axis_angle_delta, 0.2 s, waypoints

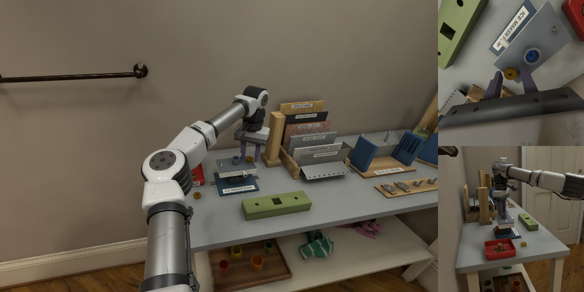R 738 -413 909, -1 -1 -100, 76 65 -1, 38. Camera 250 -40 1341, 75 -38 -54, -45 -89 0

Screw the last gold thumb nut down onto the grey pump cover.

position: -0.1 1.4 2.8; rotation: 0.00 0.00 1.00 13.0; gripper: 4.6
